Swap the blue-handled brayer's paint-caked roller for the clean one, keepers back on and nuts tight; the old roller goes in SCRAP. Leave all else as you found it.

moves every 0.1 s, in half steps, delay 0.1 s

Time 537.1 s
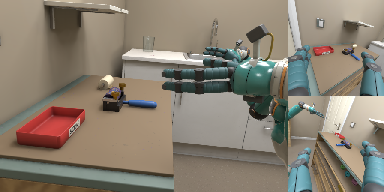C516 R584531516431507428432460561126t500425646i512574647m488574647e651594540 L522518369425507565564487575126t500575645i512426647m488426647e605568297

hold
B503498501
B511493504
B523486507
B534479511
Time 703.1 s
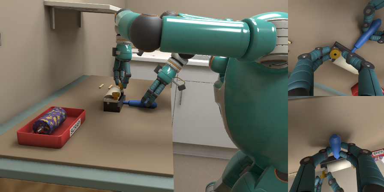C516 R506566463444582487492479403018t500482645i512519647m488514645e527495542 L481554482500600500554500416029t500524646i512478646m488477646e500504410

L502500501499386502500
L500500500499380502500
L499500502500380500500
L501502503500380500500
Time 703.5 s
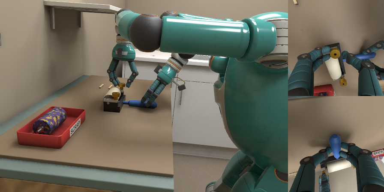C516 R506566463444582487492479403018t500482645i512519647m488514645e527495542 L481554482500600500599500487030t500524646i512477646m488477646e500504410

L501500503500380500500
L499500502499380502500
L499500502499380502500
L499500502499380502500
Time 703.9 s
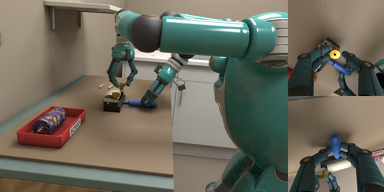C516 R506566463444582487492479403018t500482645i512519647m488514645e527495542 L481554483500600500572500569030t500524646i512477646m488477646e500504411

L497500501500380500500
L498500499500380500500
L498500499500380500500
L498500499499380502500
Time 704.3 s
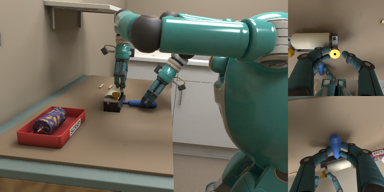C516 R506566463444582487492479403018t500482645i512519647m488514645e527495542 L481554483500600500492500600030t500524646i512477646m488477646e500505411

L498500499499380502500
L500500500499380502500
L500500500500380500500
L500502500500380500500
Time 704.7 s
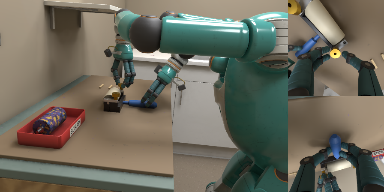C516 R506566463444582487492479403018t500482645i512519647m488514645e527495542 L481554483500600500417500556030t500524646i512477646m488477646e500505411

L498502499499380502500
L498500499499380502500t500496500i500504500m500503500
L501500498500382500500t500495500m500504500
L501500498500380500500t500495500i500504500m500504500
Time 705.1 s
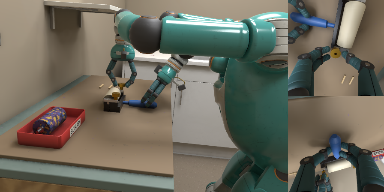C516 R506566463444582487492479403018t500482645i512519647m488514645e527495542 L481554483500600500404500471025t500521646i512479646m488479646e500505411

L501500498499380502500t500495500i500504500m500504500
L501500498499396502500t500501500i500504500m500504500
L502500501500480500500t500496499i500502500m500501500
L500502500501568498500t500490496i500505498m500504498
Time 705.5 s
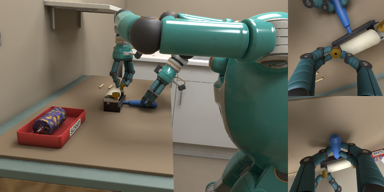C516 R506566463444582487492479403018t500482645i512519647m488514645e527495542 L481554482500600500436499423021t500520646i512482647m488483646e500506411

L499502502501610498500t500484494i500509497m500508497
L499500502501618498500t500490496i500506497m500505498
L501498503500620500500t500490496i500508497m500506498
L501500503500620500500m500507498
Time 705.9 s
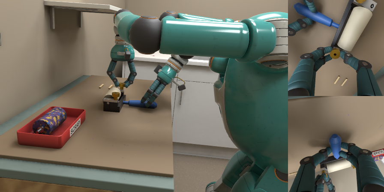C516 R506566463444582487492479403018t500482645i512519647m488514645e527495542 L481554483500600500400500496017t500517645i512483646m488484646e500505411

L501500503500622500500
L502498501500622500500
L502498501501620498500t500489496i500509497m500508497
L500500500501620498500
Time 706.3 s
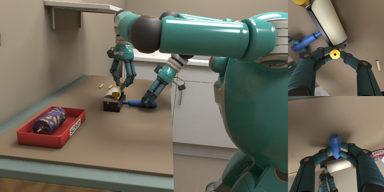C516 R506566463444582487492479403018t500482645i512519647m488514644e527495542 L481554483500600500435500576017t500517645i512483646m488484646e500505411

L500500500500620500500
L500498500500620500500
L502500501500620500500
L503500499501620498500
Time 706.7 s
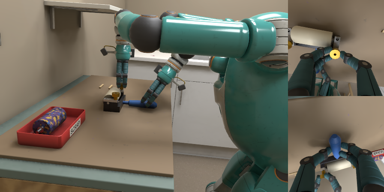C516 R506566463444582487492479403018t500482646i512519647m488514644e527495542 L481554483500600500518500598016t500517645i512483646m488484646e500505411

L501498498501620498500
L501500498500620500500
L501500498500620500500t500488495i500510497m500509497
L500498500501620498500
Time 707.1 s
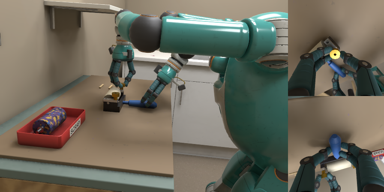C516 R506566463444582487492479403018t500482646i512519647m488514644e527495542 L482554483500600500588500548016t500517645i512483646m488484646e500504411

L498500499501620498500
L498500499501620498500
L498500499500620500500t500486495m500510497
L498498499500620500500t500490496i500508497m500507497
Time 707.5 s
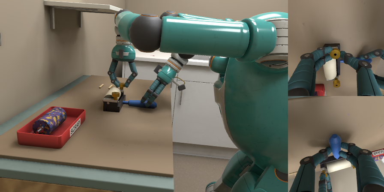C516 R506566464444582487492479403018t500482646i512519647m488514644e527495542 L481554482500600500592500462016t500517645i512483646m488484646e500504411

L498498499501620498500t500496499i500503499m500502499
L500500500501612498500t500501500i500499500m500499500
Rt500510496m500495499 L500500500500570500500t500502500i500498500m500498500
L500500500500526500500t500503499i500497500m500496500
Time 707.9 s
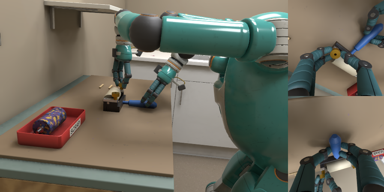C516 R506566463444582487492479403018t500482646i512519647m488514644e527495542 L481554482500600500542500409020t500519646i512482646m488483646e500504410

Lt500503499i500496500m500496500
Li500497500
L500500500500492500500t500502500
L500500500500450500500i500499500m500498500
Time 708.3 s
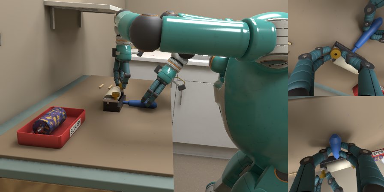C516 R506566463444582487492479403018t500482645i512519647m488514645e527495542 L481554482500600500542500409026t500522645i512478646m488479646e500504410

L502500501499406502500t500502501m500498501
L502500501499384502500
L502500501500380500500i500499500
L500500500500380500500
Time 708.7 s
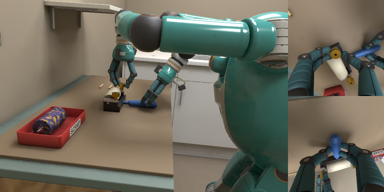C516 R506566463444582487492479403018t500482645i512519647m488514645e527495542 L481554483500600500594500465029t500524646i512478646m488477647e500504411

L499500502499380502500
L499500502499380502500
L500500500500380500500
L500500500500380500500
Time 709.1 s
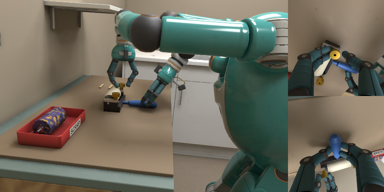C516 R506566463444582487492479403018t500482645i512519647m488514645e527495542 L481554483500600500586500551030t500524646i512477646m488477647e500504411

L499500502499380502500
L499500502499380502500
L497498501499380502500
L497500501499380502500
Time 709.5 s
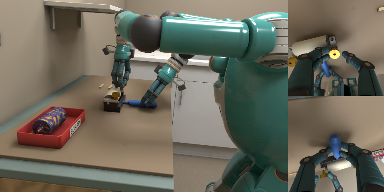C516 R506566463444582487492479403018t500482645i512519647m488514645e527495542 L481554483500600500514500599030t500524646i512478646m488477647e500505411

L498500499499380502500
L500500500500380500500
L498500499502380501500
L498500499499380502500
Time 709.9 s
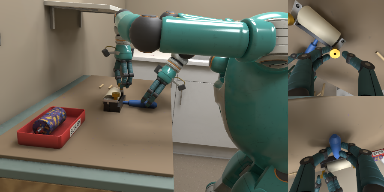C516 R506566463444582487492479403018t500482645i512519647m488514645e527495542 L481554483500600500432500573030t500524646i512477646m488477647e500505411

L499500497499380502500
L500500500500380500500
L501500498500380500500t500495500i500503501m500505500
L501498498499380502500i500504501
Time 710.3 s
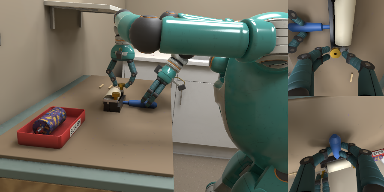C516 R506566463444582487492479403018t500482645i512519647m488514645e527495542 L481554483500600500400500492028t500523646i512478646m488478647e500505411

L501498498499380502500t500495500i500505500m500506500
L501500498500380500500t500495500i500506500m500505500
L501502498500396500500t500496499i500503499m500502499
L500500500500478500500t500491497i500506498m500505498
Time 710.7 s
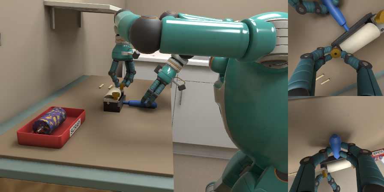C516 R506566463444582487492479403018t500482645i512519647m488514645e527495542 L481554482500600500439500420019t500519646i512482647m488484647e500505411

L500502500500568500500t500487494i500510496m500509496
L499500502501612498500m500508497
L499500502501620498500t500486495i500513496m500510497
L499500502500620500500t500486495
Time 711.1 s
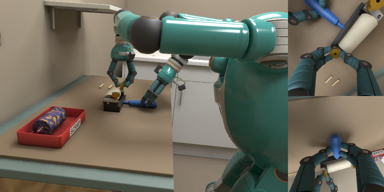C516 R506566463444582487492479403018t500482645i512519647m488514645e527496542 L481554483500600500403501474017t500517645i512482647m488485646e500505411

L502500501500620500500i500513495
L502500501500620500500t500486494
L502500501500620500500
L500500500500620500500
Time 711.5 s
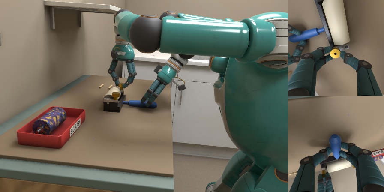C516 R506566463444582487492479403018t500482645i512519647m488514645e527495542 L481554483500600500419500559016t500517645i512482647m488485646e500505411

L500500500501620498500
L500500500501620498500
L502500501500620500500
L502500501500620500500
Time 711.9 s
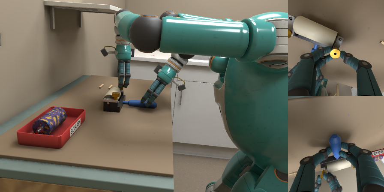C516 R506566463444582487492479403018t500482645i512519647m488514645e527495542 L481554483500600500495500600016t500517645i512482647m488485646e500504411

L502500501501620498500
L500500500501620498500
L500500500501620498500
L500500500501620498500
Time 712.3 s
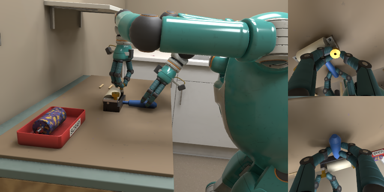C516 R506566464444582487492479403018t500482645i512519647m488514645e527495542 L482554483500600499574500567016t500517645i512482646m488485646e500504411

L500500500501620498500
L500500500502620501500
L498500499502620501500
L498500499501622498500
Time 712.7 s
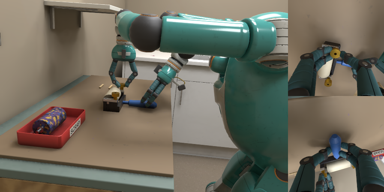C516 R506566464444582487492479403018t500482645i512519647m488514645e527495542 L482554482499600500599501484016t500517645i512482646m488485646e500504410

L498500499499620497500t500489496i500510497m500506498
L498500499500620500500t500496499i500503499m500502499
L500500500500612500500t500501500i500499500m500499500
L500500500500570500500t500502500i500498500m500498500
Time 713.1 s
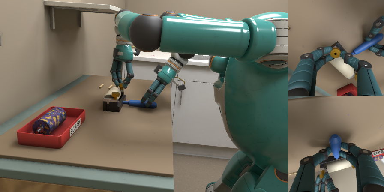C516 R506566463444582487492479403018t500482645i512519647m488514645e527495542 L481554482500600500551500414019t500518646i512481647m488485646e500504410

L500500500500526500500t500503500i500497500m500497500
Lt500504500i500496500m500496500
Lt500504500m500494500
Li500499500
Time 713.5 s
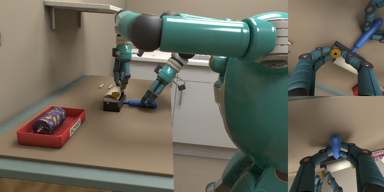C516 R506566463444582487492479403018t500482645i512519647m488514645e527495542 L481554482499600500541500409027t500523646i512477647m488480646e500504410

L500500500498492499500
L500500500500450500500
L502500501500406500500
L502500501500386500500
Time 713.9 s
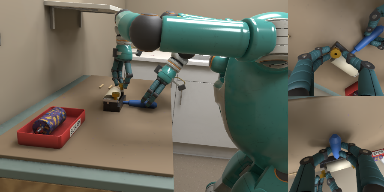C516 R506566463444582487492479403018t500482645i512519647m488514645e527495542 L481554482500600500570500429030t500524646i512477647m488477646e500504410

L501500503500382500500
L499500502499380502500
L500500500499380502500
L500500500499382502500
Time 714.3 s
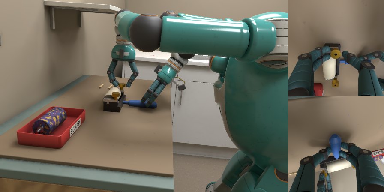C516 R506566463444582487492479403018t500482645i512519647m488514645e527495542 L481554483500600499600500509030t500524646i512477647m488477646e500504411

Rm500494497 L500500500500382500500
L499500502502380501500
L499500502499380502500
L499500502499380502500
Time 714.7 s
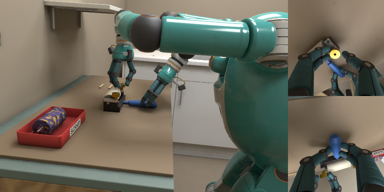C516 R506566463444582487492479403018t500482645i512519647m488514645e527495542 L481554483500600500556500583030t500524646i512477647m488477646e500504411

L499500502499382502500
L498500499500382500500i500499500
L498500499500382500500
L498500499499380502500
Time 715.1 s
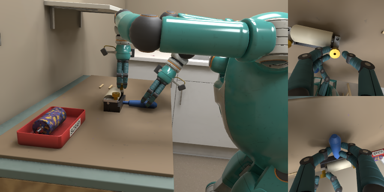C516 R506566463444582487492479403018t500482645i512519647m488514645e527495542 L481554483500600500472500596030t500524646i512477647m488477646e500505411

L498500499499380502500
L498500499499382502500
L498500499500382500500
L500500500500380500500
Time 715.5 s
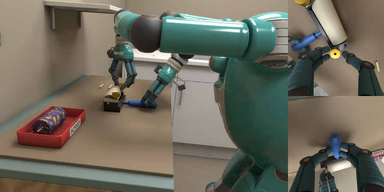C516 R506566463444582487492479403018t500482645i512519647m488514645e527495542 L481554483500600500408500539030t500524646i512477647m488477646e500505411

L501500498499380502500
L501500498499382502500
L501500498499380502500t500495500i500504500m500504500
L501500498500380500500i500505500
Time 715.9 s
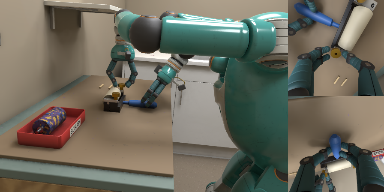C516 R506566463444582487492479403018t500482645i512519647m488515645e527495542 L481554483500600500412500453028t500522645i512478647m488478646e500505411

L500500496500380500500t500498500i500505500m500504500e501510498
L502500497500380500500t500501500i500505500m500504500
L503502499500398500500t500499500i500501500m500501500
L502502501500476500500t500492498i500504499m500503499
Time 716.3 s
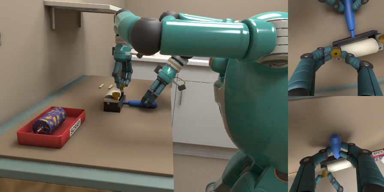C516 R506566463444582487492479403018t500482645i512519647m488514644e528495542 L481554482500600500476500403022t500521646i512483647m488482646e500506411

L499500502500560500500t500484494i500509496m500509496
L499500502500602500500t500478490i500515494m500515494
L499500502500610500500
L499498502500610500500
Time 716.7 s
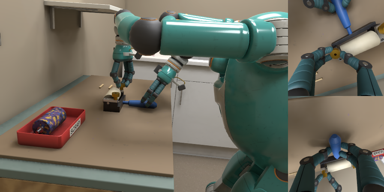C516 R506566463444582487492479403018t500482645i512519647m488514644e528495542 L481554482500600500425500433016t500517644i512485646m488484645e500506411

L499498502501610498500i500514495m500514495
L499498502501610498500t500481492
L499498502500610500500
L501500503500610500500
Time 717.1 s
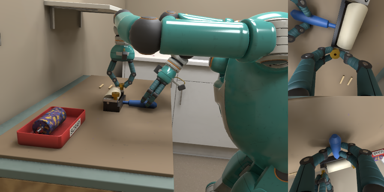C516 R506566464444582487492479403018t500482645i512519647m488514644e528495542 L481554483500600500400500509016t500516644i512484646m488483646e500506411

L502500501500612500500
L502500501500612500500
L502500501500610500500
L502500501500610500500
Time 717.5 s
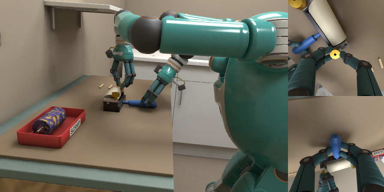C516 R506566463444582487492479403018t500482645i512519647m488514644e528495542 L481554483500600500439500579016t500516645i512485646m488483646e500505411

L500500500501610498500t500483493
L500500500501610498500
L501500498500610500500
L503500499500610500500
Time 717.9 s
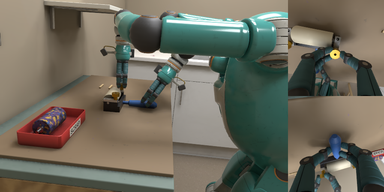C516 R506566463444582487492479403018t500482645i512519647m488514644e528495542 L481554483500600500516500599016t500517645i512485646m488484646e500505411

L502500501501610498500
L500500500501610498500t500483493i500513495m500513495
L501500498500604500500
L500500500500566500500t500484493
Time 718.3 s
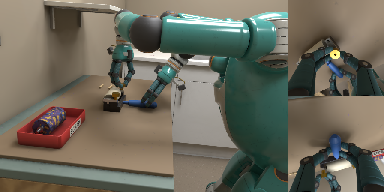C516 R506566463444582487492479403018t500482645i512519647m488514644e528495542 L481555483500600500582500557016t500517645i512485646m488484646e500505411

Li500512495
L500500500
L500500500500500500500
L500500500500504500500
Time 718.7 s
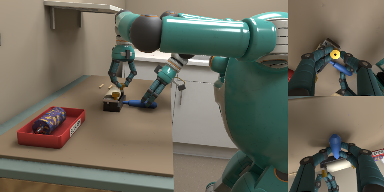C516 R506566463444582487492479403018t500482645i512519647m488514644e528495542 L481555483500600500587500548016t500517645i512485646m488484646e500505411

L500500500500524500500
L500500500500546500500
L500500500500556500500
L500500500500558500500
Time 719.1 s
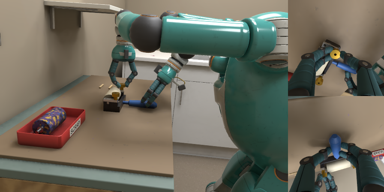C516 R506566463444582487492479403018t500482645i512519647m488514644e528495542 L482555483500600500598500522016t500517645i512485646m488484646e500504411

L498500499501558498500
L498500499501558498500
L498500499500556500500
L498500499500558500500
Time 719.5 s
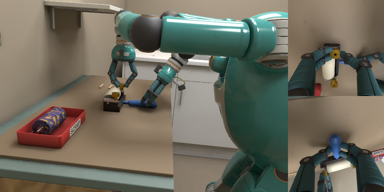C516 R506566463444582487492479403018t500482645i512519647m488514644e528495542 L481555483500600500598500480016t500517645i512485646m488484645e500504411

L500500500500558500500
L500500500500558500500
L498500499500558500500
L498500499500558500500
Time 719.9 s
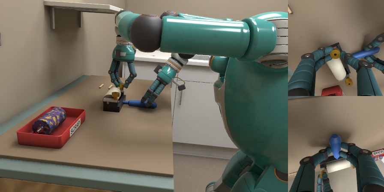C516 R506566463444582487492479403018t500482645i512519647m488514644e528495542 L481555482500600500580500441016t500517645i512485646m488484645e500504410

Rt500509497i500489496m500495499 L498500499500558500500t500482492i500513495
L498500499500556500500
L498500499500544500500
R500500500 L500500500500482500500
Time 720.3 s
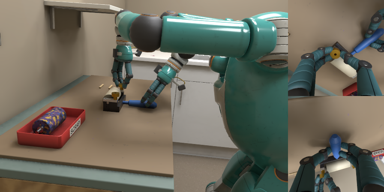C516 R506566463444582487492479403018t500482645i512519647m488514645e528495542 L481555482500600500553500415016t500517645i512484646m488484645e500504410

hold
hold
hold
hold
Rt500505498i500494498m500497499 Lt500490496i500507497m500507497
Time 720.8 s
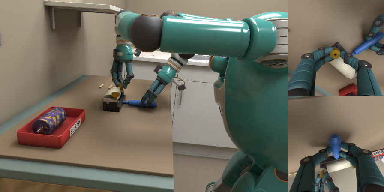C516 R506566463444582487492479403018t500481645i512519647m488514645e528495542 L481555482500600500565500424016t500517645i512485646m488484645e500504410

Rt500501500i500499500m500499500 Lt500499500i500501500m500501500
Rt500499500i500501500m500501500 Lt500501500i500499500m500499500
Rt500497500i500503500m500503500 Lt500502500i500498500m500498500
Rt500496500i500504500m500505500 L500500500t500503500i500496500m500497500
Rt500493500i500507500m500508501 Lt500505500i500493500m500494500
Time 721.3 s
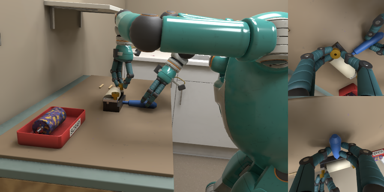C516 R506566463444582487492479403022t500479646i512521647m488516645e528495542 L481555482500600500564500424020t500520645i512483646m488482646e500504410

Rt500493500m500509501 Lt500505500i500493500m500493500
Rm500508502 Lm500496500
Rm500505501 Lt500502500m500498501
Rm500503501
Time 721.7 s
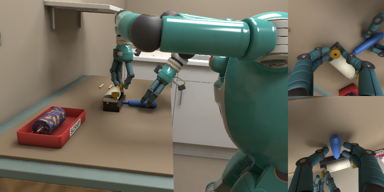C516 R506566463444582487492479403037t500472646i512527647m488525646e528495542 L481554482500600500564500424032t500525645i512476646m488476646e500504410

hold
Li500500501
R502496501m500501500 L500492500
R503492502 L500478500
R506484501t500493500i500507500m500507500 L500464496t500508500i500493500m500493500
